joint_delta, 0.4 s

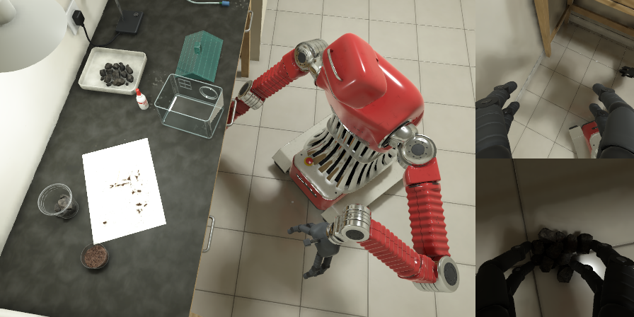R joints 55 28 -40 32 -152 33 -22, 581 -503 31, 25 -26 -93, -82 -57 -6, 88, tips 19 -43 147, 18 61 148, -18 34 146, -18 -42 147. L joints 100 57 -40 124 -101 102 -53, 609 260 688, 43 -16 -89, -34 -94 0, 120, tips 18 68 147, 18 -68 147, -18 -68 147, -18 68 147. Torso joints 20. Camera 887 331 1808, -24 -35 -90, -81 59 -1

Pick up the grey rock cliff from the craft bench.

R468539504607482554543485t500511499i500475502m500478494r500526495 L500500500500500500500499t500500500i500500500m500500500r500500500
